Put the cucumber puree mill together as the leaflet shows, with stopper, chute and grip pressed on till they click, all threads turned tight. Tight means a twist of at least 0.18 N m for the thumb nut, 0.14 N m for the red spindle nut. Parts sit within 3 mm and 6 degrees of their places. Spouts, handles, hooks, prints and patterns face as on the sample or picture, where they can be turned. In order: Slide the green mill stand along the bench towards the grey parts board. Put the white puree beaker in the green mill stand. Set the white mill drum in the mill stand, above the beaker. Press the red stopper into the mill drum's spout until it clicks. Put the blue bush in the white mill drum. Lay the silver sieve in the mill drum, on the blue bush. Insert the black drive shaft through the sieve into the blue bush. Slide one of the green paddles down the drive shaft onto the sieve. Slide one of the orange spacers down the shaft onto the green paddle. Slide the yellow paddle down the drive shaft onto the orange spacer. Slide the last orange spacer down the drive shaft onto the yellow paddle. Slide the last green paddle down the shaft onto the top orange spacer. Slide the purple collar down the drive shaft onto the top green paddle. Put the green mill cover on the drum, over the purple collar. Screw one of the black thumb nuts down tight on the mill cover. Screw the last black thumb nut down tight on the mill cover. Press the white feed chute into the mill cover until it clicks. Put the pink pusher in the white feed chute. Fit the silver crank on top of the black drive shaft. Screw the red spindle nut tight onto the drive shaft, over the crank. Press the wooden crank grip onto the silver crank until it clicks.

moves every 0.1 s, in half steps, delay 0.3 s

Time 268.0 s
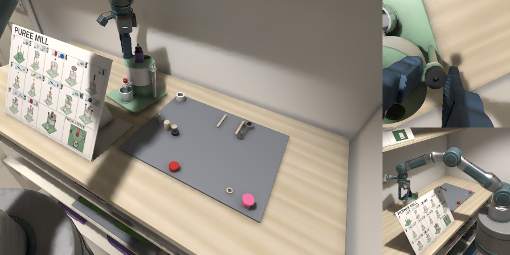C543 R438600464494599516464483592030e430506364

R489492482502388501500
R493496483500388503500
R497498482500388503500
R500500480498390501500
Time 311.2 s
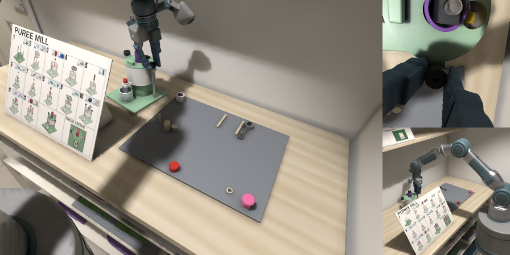C543 R471600441514599508584484552024e439493353

R500500492500542498500
R501500492500540498500
R501500492500532498500
hold
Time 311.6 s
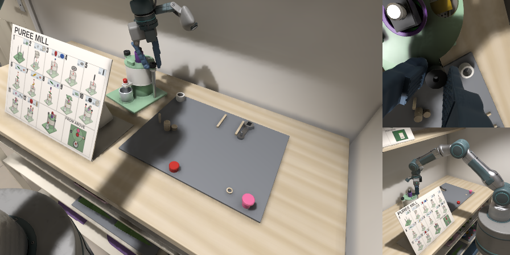C543 R471600440516599504596483521024e438495354

hold
hold
R500500496500500498510
R500500496500500498506
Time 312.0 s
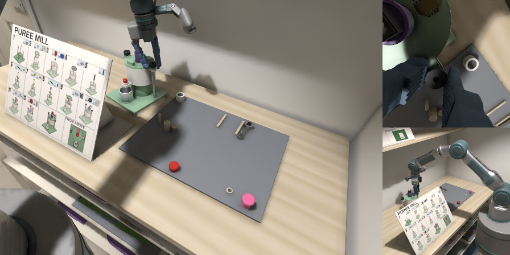C543 R471600440517599501598483508024e438495355

hold
hold
R498500500500474500500
R499496508500426500500
R498496510498390498500
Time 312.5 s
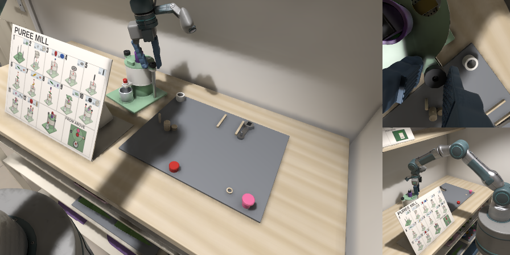C543 R471600440517599501598483507030e438495355

R494496511500378498500
R493496508501396498500
R495494504503430500500
R494496500501454501500
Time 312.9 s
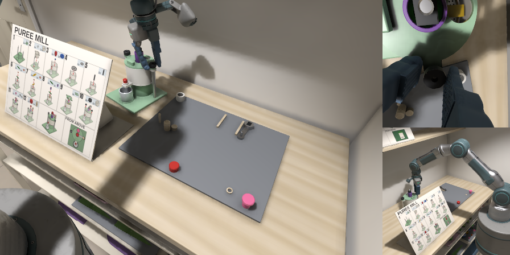C543 R470600442513599511571483568031e439493352

R494496499500462500500
R494498499500462500500
R496498500501462502500
R495498498500452500500
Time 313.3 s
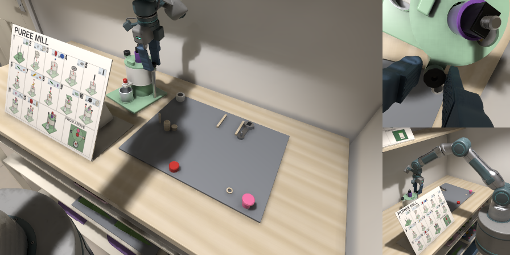C543 R469600443507599515537483591031e440492351

R490496498500424500500
R486496496500398500500
R487498492500386500500
R485498489500380502500
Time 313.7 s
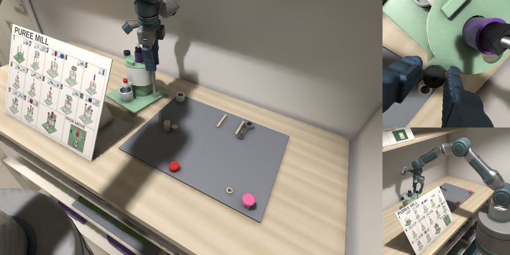C543 R467600444500599517498483599031e441492351

R487496488499378502500
R490496485500386500500
R494498486500416500500
R497496490501444502500
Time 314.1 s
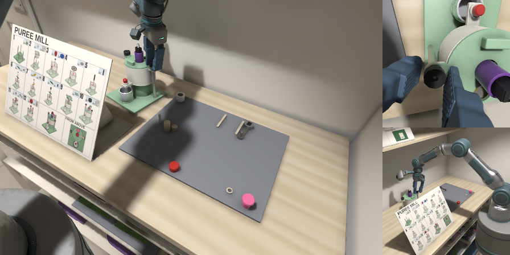C543 R464599442487599511423483562031e444495353

R500498491499458503500
R501498491498462501500
R499498490500462500500
R499496490500452500500
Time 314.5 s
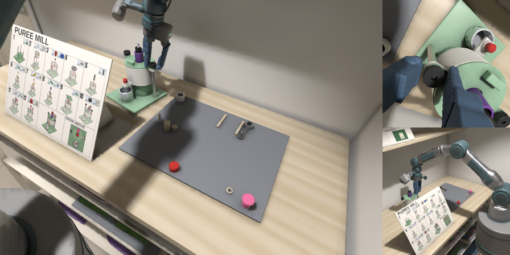C543 R463599440483598504403483517031e445498355

R501498486500424500500
R505500484500396498500
R507498483500382498500
R511496484498378499500
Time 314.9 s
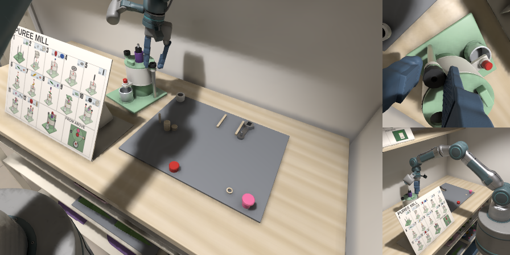C543 R464600439483598497404483478031e445500356

R512496486498380499500
R515498489499380499500
R517496493499380498500
R518498497499380498500
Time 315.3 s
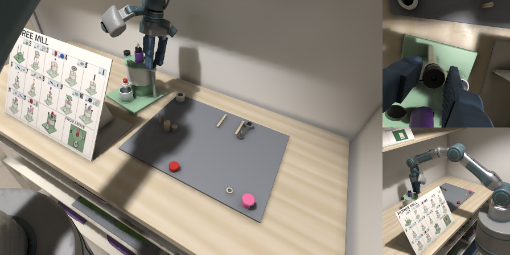C543 R466600436492599485456483412031e444503359

R516498501500380498500
R514496505500378498500
R512498510501378498500
R506500510501392498500
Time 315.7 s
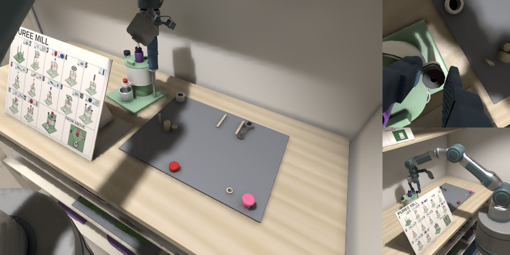C543 R469600436507599484541483410031e441502359

R503500506499434499500
hold
R501500497502498499500
hold
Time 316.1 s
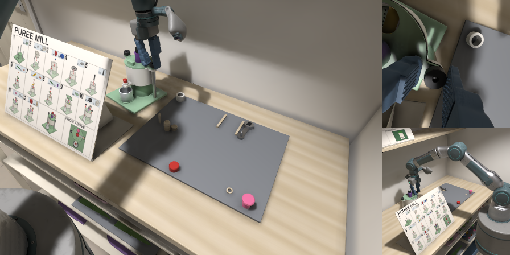C543 R471600438516599493591483461031e439499357

hold
R498500497500502500483
hold
hold
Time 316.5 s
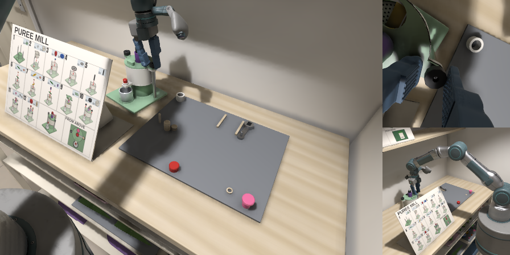C543 R471600438516599494591483463030e439498357

hold
hold
hold
hold
hold
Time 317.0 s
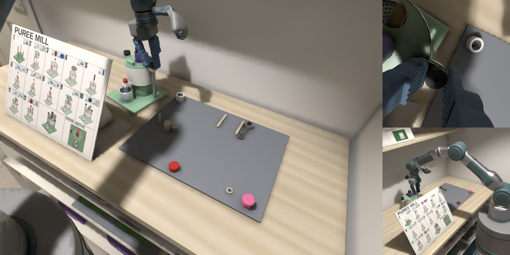C543 R471600438516598493591483463024e438498357

R498498492500550500500
R495500487501600502500
R490500487501622502500
R489500488499618502500
R490500493499592502500
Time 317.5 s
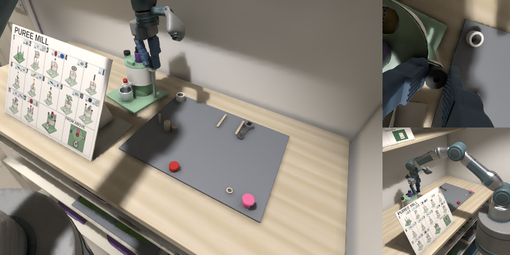C543 R470600437513599489573483434023e439500358

R493500494500562500500
R497500496500546500500
R496500496500544500500
R496500496500544500500
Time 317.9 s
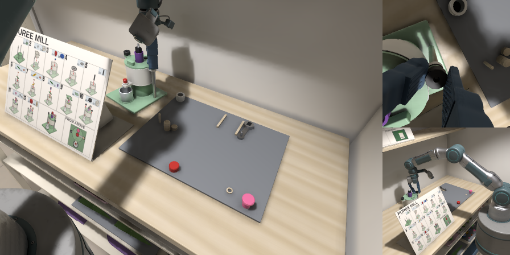C543 R468600436503599483517483403023e441504360

R496500496500544502500
R495500497500542502500
R496500499500542500500
R497500499500544500500
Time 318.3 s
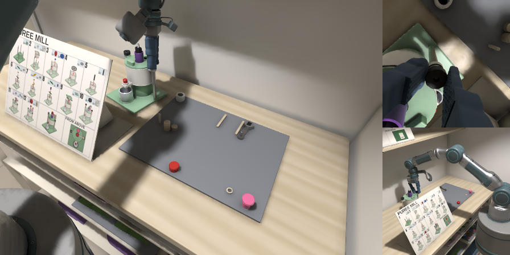C543 R467600436498599483488483402023e443504360

R497500499500544500500
R497500499500544500500
R497500499500544500500
R497500500500544500500
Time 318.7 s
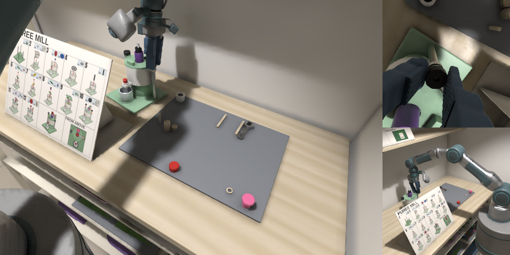C543 R466600437493599485460483410023e444504360

R497500500500542500500
R497500500500542503500
R497500500500544503500
R497500500499544502500
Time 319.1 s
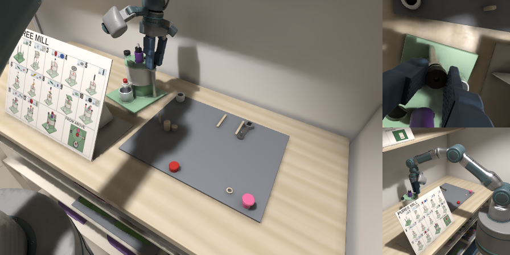C543 R465600437489599487435483426023e445504359

R497500501499550502500
R498500504499576502500
R497500507499606502500
R500500510501622502500
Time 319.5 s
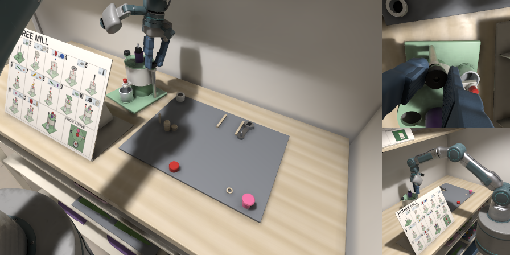C543 R464600438486599491415483449023e445503358

R500498496500494500500
hold
hold
hold
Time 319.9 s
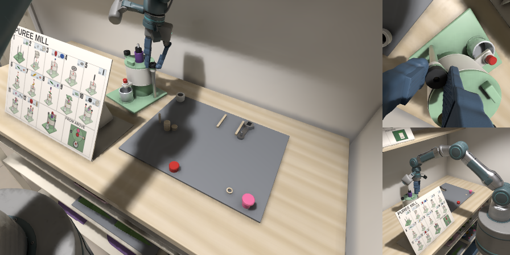C543 R464600439484599499402484493023e445500356

hold
R500498500500516502500
R500498500500530502500
R500498500500524502500
hold
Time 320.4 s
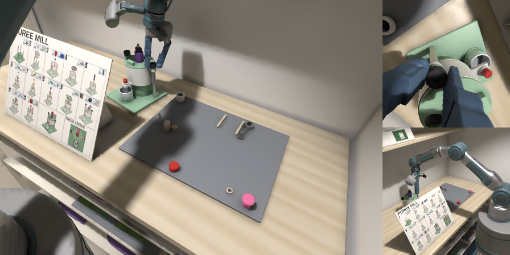C543 R464600439484599496403484481023e445501357

hold
R500498500500518502500
R500498502500532502500
R500498500500526502500
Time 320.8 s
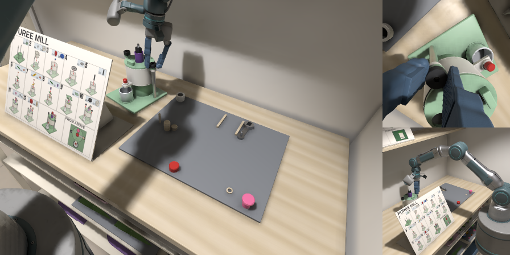C543 R464600439484599498402484493023e445500356

hold
hold
R500498500500518502500
R500498502500534502500
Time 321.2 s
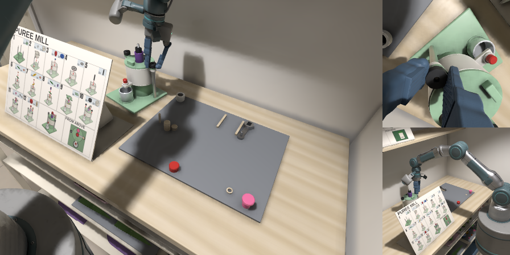C543 R464600440484599501402484508023e445499356

R501498502502540501500
R501498502503538501500
R501498502501526502500
hold
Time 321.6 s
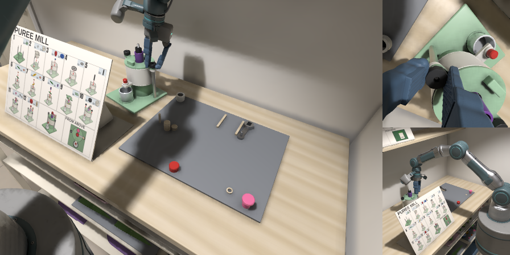C543 R464600440484599503404484523023e445498355

hold
R500498500501516502500
R501498502501530502500
R501498502501524502500
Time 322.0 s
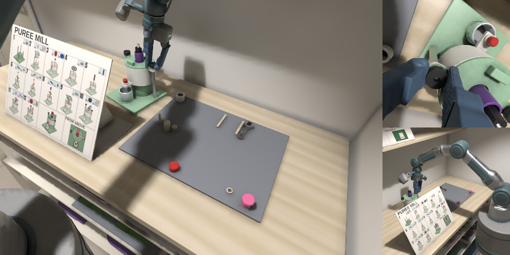C543 R464600441485599506408484536023e445497354

hold
hold
R502498499501516502500
R503498500501530502500
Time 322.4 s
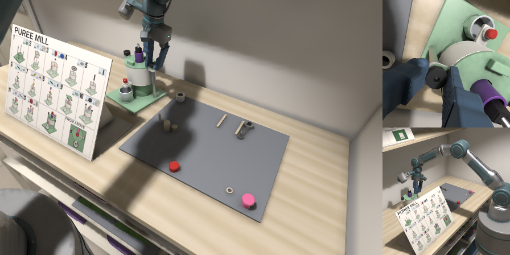C543 R464600441486599508414484549023e445497354

R503498500501524502500
hold
hold
R501498499501516501500
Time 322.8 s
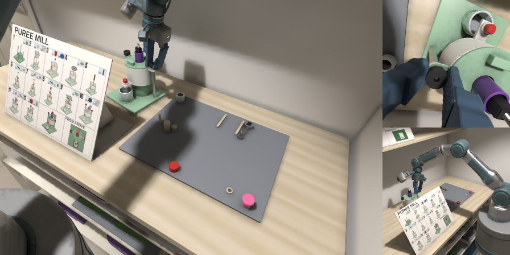C543 R465600442487599510421484559023e445496353

R503498500501530501500
R503498500501524501500
hold
hold
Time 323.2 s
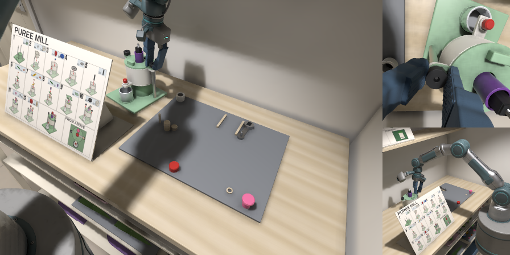C543 R465600442488599511426484566023e444495353

R501498498500502500510
R501498498500502500507
hold
hold
